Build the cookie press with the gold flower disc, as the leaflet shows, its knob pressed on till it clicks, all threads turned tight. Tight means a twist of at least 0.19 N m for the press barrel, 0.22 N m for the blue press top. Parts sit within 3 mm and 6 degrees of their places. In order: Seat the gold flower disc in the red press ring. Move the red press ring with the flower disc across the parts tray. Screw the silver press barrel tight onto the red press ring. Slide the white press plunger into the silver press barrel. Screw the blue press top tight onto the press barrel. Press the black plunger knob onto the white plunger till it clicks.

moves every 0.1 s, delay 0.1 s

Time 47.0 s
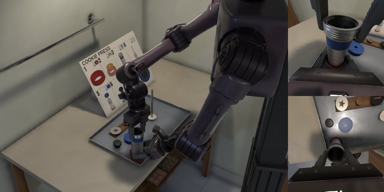C535 R493742520500600500566500575056e537663578 L491765521419552527532500595062e538682443

hold
R501500500501501500512
hold
hold
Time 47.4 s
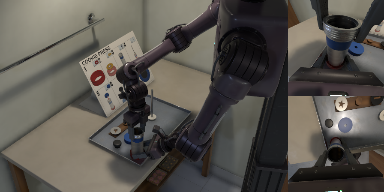C535 R493742520500600500566500575056e537663578 L491765521419552527532500595062e538682443

hold
hold
R501500499
R500496498500496500500
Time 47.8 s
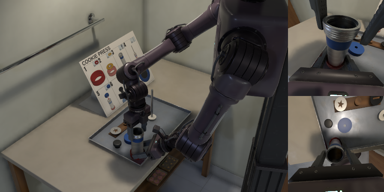C535 R493742520500600501567500574068e537663578 L491765520419552527531499595062e538682443

R500489498500489500500
R501480500500479500500e485481508
R501471503500468500500e476465515
R504470513500462500460e479457523
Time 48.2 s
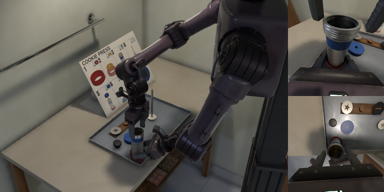C535 R493735521499600500541500591068e531655582 L491765520419552526531499595062e538682443

R508475526500461500500e488453531
R512483540500463499500e498451538
R514489550500465499500e509455541
R515492554500466499500e522467542
